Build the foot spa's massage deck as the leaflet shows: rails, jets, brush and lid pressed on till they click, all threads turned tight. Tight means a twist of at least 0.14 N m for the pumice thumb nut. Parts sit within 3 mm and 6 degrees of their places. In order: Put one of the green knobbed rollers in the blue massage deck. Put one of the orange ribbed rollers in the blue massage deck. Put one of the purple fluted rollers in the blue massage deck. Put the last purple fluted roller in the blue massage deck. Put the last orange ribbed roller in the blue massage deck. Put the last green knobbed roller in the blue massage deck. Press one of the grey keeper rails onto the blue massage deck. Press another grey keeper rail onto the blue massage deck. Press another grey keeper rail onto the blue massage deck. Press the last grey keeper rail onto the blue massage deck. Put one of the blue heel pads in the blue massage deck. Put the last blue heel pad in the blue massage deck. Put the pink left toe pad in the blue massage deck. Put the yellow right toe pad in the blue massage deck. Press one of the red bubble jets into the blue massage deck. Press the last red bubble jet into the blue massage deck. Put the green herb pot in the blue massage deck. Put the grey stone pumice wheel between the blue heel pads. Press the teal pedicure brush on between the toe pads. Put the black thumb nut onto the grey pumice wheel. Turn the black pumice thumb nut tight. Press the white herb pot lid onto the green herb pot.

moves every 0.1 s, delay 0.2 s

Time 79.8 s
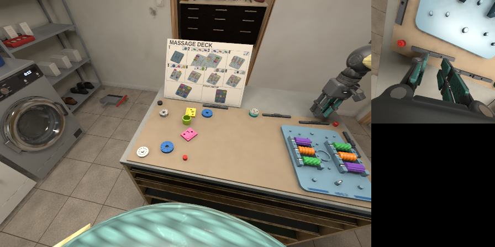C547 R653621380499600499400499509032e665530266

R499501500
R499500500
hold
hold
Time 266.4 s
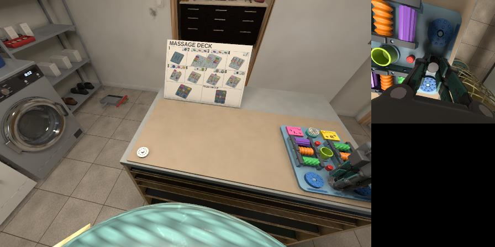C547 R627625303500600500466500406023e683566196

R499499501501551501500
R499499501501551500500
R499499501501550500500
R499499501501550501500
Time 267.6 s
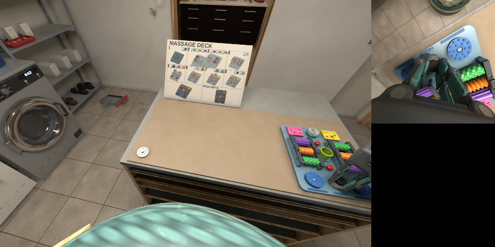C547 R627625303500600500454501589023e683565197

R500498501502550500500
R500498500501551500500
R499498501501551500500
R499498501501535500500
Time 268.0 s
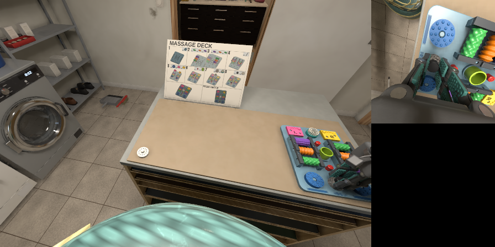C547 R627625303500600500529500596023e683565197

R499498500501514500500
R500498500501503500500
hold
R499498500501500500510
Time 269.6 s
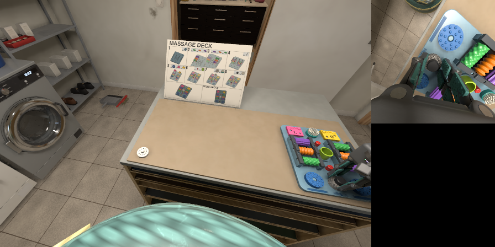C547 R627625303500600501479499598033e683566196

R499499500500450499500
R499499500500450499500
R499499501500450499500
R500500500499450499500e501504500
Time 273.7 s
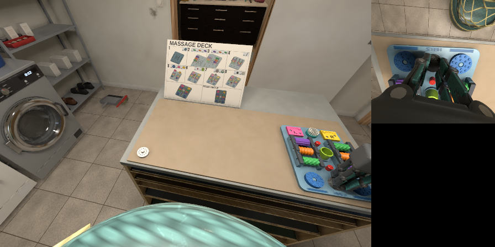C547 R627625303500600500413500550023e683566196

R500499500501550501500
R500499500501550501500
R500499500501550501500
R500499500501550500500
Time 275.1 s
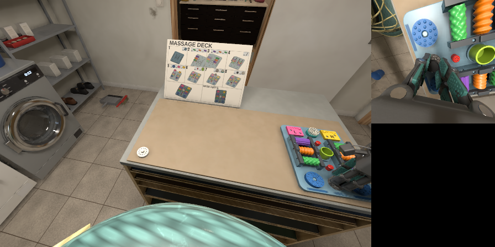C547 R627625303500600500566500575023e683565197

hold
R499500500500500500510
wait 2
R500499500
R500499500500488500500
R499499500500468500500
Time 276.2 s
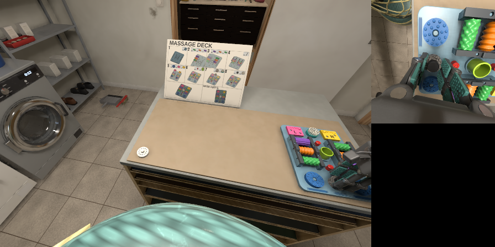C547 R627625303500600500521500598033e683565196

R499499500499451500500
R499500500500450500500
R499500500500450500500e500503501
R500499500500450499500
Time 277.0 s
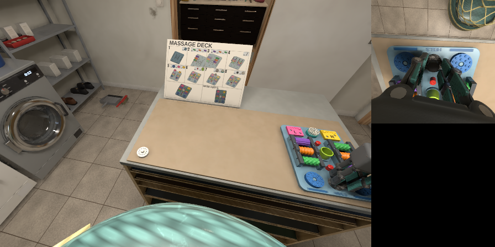C547 R627625303500600500404500526033e683565196

R500500500500477500500
hold
hold
R499500500500500499485
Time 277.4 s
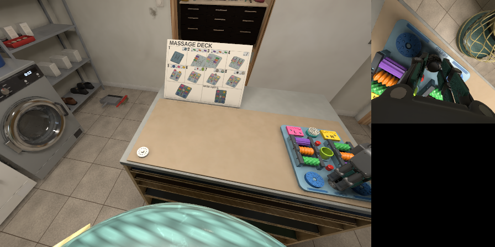C547 R627625303499600500402499478033e683565196

hold
hold
hold
R499499500500502500500
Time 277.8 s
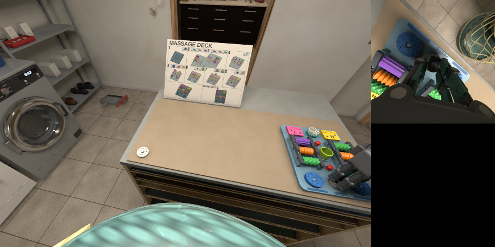C547 R627625303500600500402500478024e683565196

R499499500500516500493
R499499500500535501504
R499499500500545501500e500501500
R499499500500485499500
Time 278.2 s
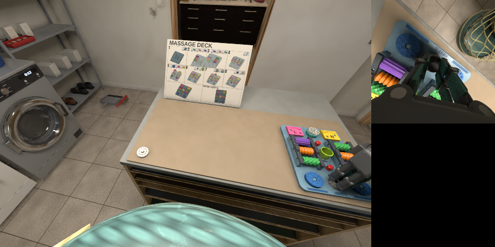C547 R627625303500600500401500488024e683565196

R499500500500465499500
hold
hold
hold
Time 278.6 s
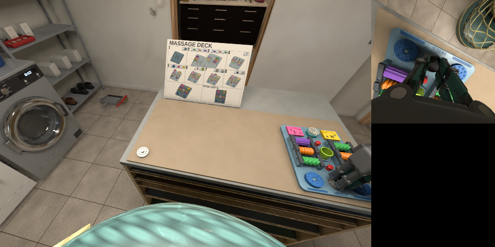C547 R627625303500600500400500495023e683565196

R499500500500507500500
R499500500500515500500
R499500500500518500500
R499500500500518500500
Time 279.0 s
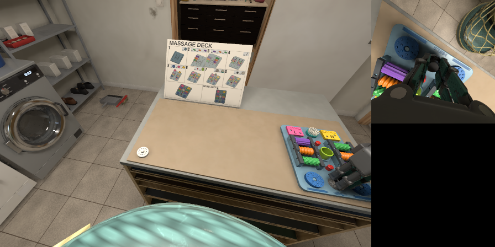C547 R627625303500600500400500495023e683565196

R499500500500519500500
R499500500500519500500
R499500500500519500500
R499500500500518500500
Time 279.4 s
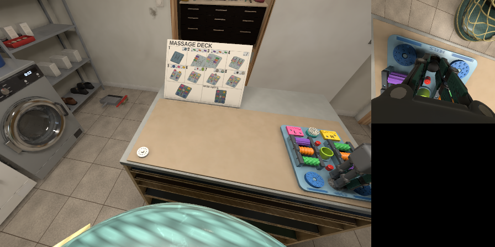C547 R627625303500600500402500522023e683565196

R499499500500511500500
hold
hold
R499499500500501500510
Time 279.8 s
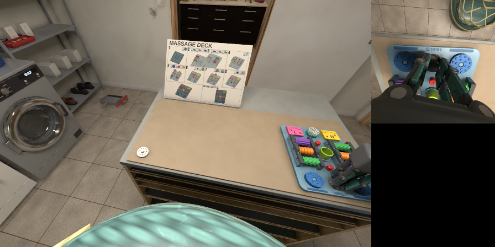C547 R627625303500600500410500543023e683565196

hold
hold
R500500500
R500499500
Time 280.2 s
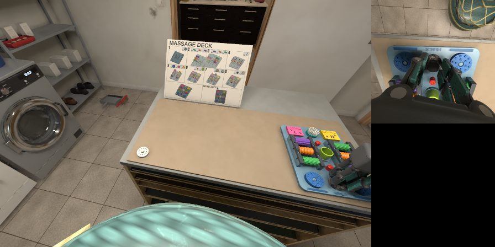C547 R627625303500600500410500544033e683565196

R499494500
R499488500
R497477500
R491469502
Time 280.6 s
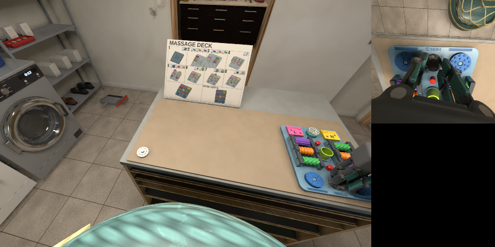C547 R627623303500600500410500544033e683564196

R473470505500498500500
R455478509500495500500
R444489512499489500500e496459545
R440498512499484501500e492460553
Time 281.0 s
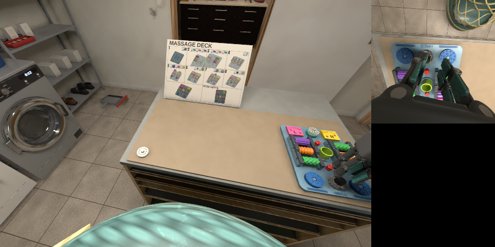C547 R616611305501600501409500541033e682553204

R439503512500481501500e489461555
R439503512500479501500e485463559
R438503511500478501500e480466563
R438504512500478501500e476469564
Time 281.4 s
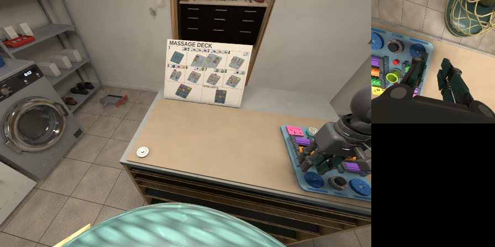C547 R593610309501600500402501519033e678539222

R438504512500478501500e473472565
R439504512500478501500e468477566
R439504512500478502500e465481564
R438504511500478502500e461485562
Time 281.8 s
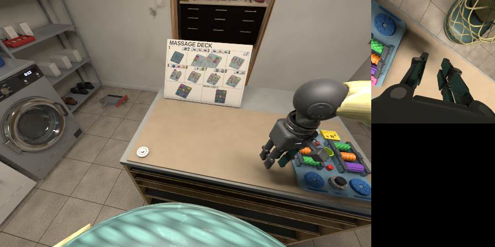C547 R567612315501600500401501486033e667524252

R438504511500478501500e458488561
R439504512500478501500e455492559
R439503512500478502500e453496556
R439503512500478502500e452499552
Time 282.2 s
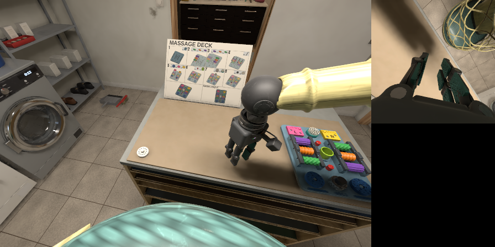C547 R540613319501600500411501454033e649516280

R439504512500478501500e449502550
R438504512500478501500e448505547
R438504512501478501500e448507543
R439504511501479501500e447510539
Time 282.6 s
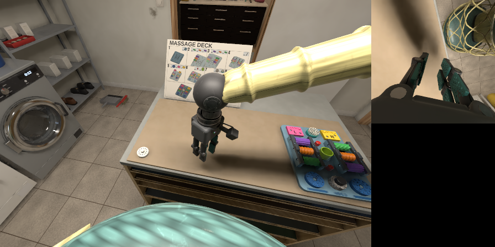C547 R514615325501600499431500428033e627514304

R439503511500479501500e447512535
R439503512500478501500e447513532
R441504512500480501500e447513528
R443504511500483501500e449513524
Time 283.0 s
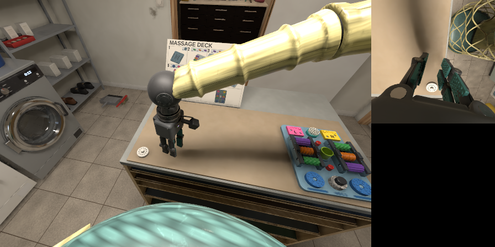C547 R488616330501600499458500409033e603518321

R449505510501488501500e454511518
R456506509501492501500e460511514
R467508507e470510510
R477510505
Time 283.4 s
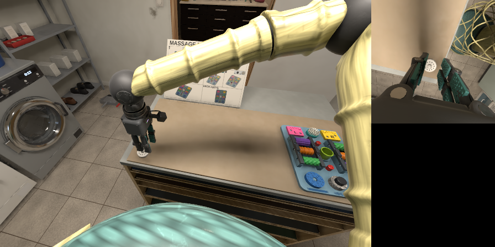C547 R464618334501600499479500402033e580523332

R488510503
R496509501
hold
hold
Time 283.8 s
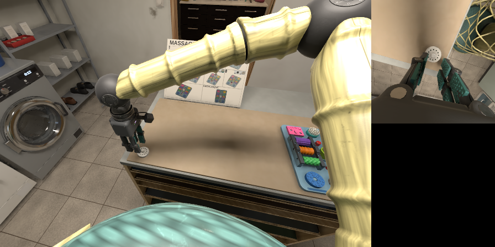C547 R456622336501600500481500402033e569526335

hold
R500500500
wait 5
R501500500
hold
hold
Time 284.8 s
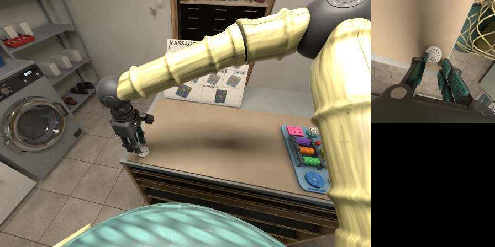C547 R456623336500600500481500402033e569526335

hold
R502503499500500500530
R505507499
R509513500e507507503
R510517500e508510504
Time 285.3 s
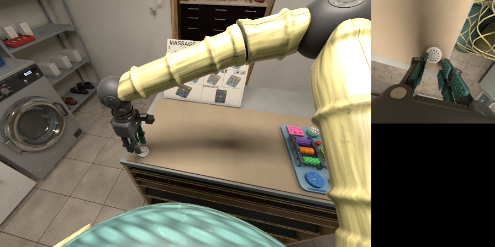C547 R456623336500600500481500402040e570526335

R506517500
R502514499
R500510499
R500506500
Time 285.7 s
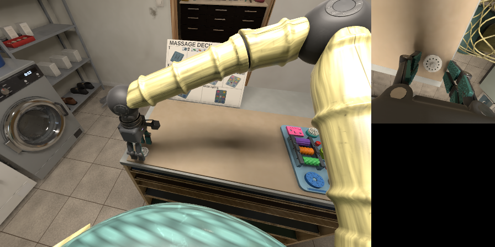C547 R460630336500600500481500402063e572530336

hold
hold
hold
hold
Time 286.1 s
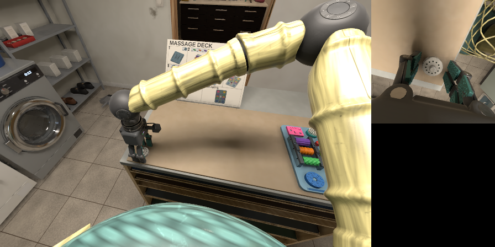C547 R460633336500600500481500402063e571531337

hold
R500500500500500500474
hold
hold
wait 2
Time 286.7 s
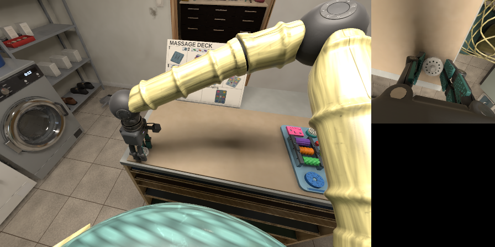C547 R460633336500600500481500402045e571531337

hold
R500497500
R500492500500500500490
R501483499e506494497
R504473499e511490494
R518470500e524486490
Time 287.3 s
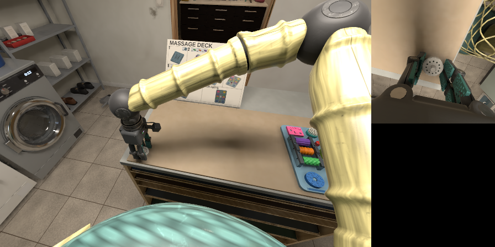C547 R460631336500600500481500402044e572529336

R537473499e541487485
R552482499e554491482
R559491498e558496480
R560496498e559499478
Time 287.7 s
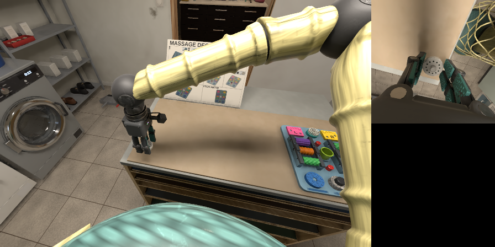C547 R469620336500600500481500402044e583525332

R560499498e558503476
R561499499e558503472
R562499499e557504468
R561499498e557504464
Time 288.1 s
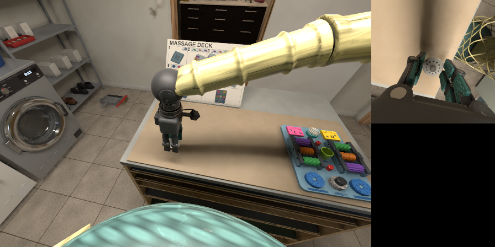C547 R494617334499600500481500402044e609524322

R561499498e554507462
R561499498e552509459
R561499499e550510456
R561499499e547512453
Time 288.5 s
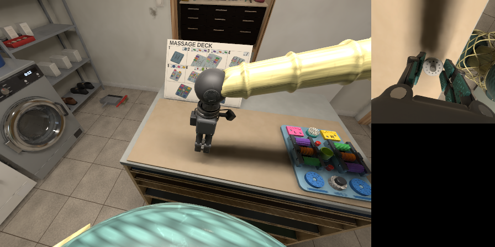C547 R524617334499600500481500402044e640528302

R561499498e544513451
R561499498e541514449
R561499499e537514448
R561500499e533518449
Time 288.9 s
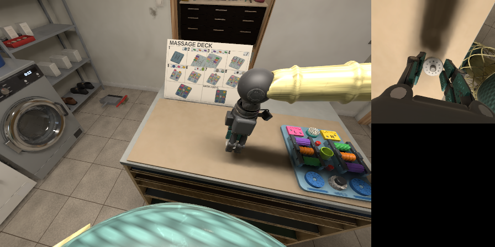C547 R548616333499600500481500402044e655532285

R561499499e529518449
R561499498e525517449
R561498498e521516450
R561498498e518518452
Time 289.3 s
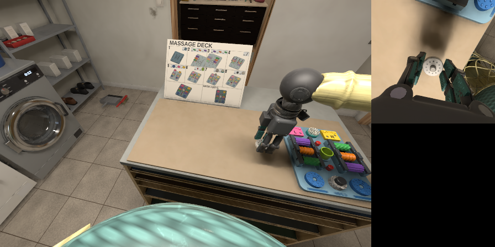C547 R574616332499600500481499402044e671540262

R561499499e515518455
R560499499e513518457
R559499498500500498500e510517461
R554500498e507514467
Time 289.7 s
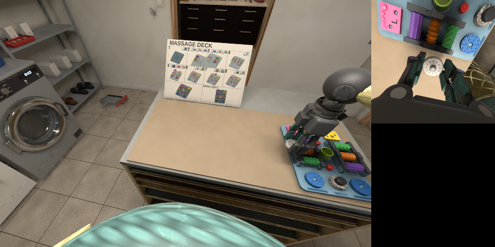C547 R601615331499600500481500402044e679548240

R547502499e505513474
R538504500
R529507500
R518509500
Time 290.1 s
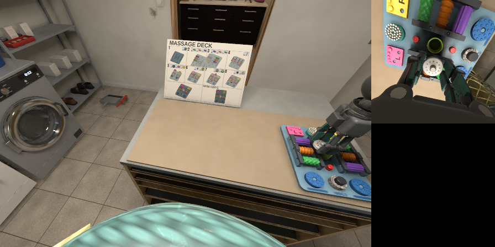C547 R624615330499600500481500402044e683555225

R507509500
R501506501
R499502501
R499500500
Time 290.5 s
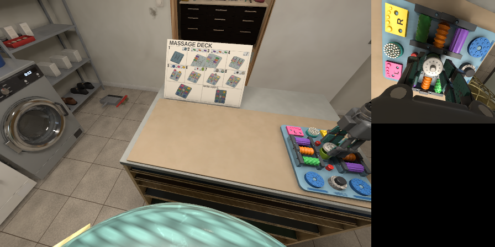C547 R633619330500600500481500402044e683558221

hold
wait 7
R498499501
hold
hold
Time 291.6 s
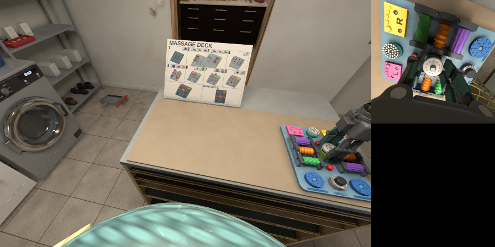C547 R633619330500600500481500402044e683558221

hold
R500501499
R499503499
R498504500
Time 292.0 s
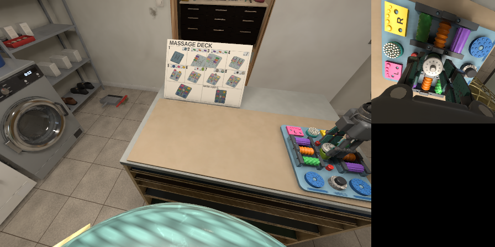C547 R633619330500600500481500402044e683558222

R499505500
R499505500
R499504500
R499504500
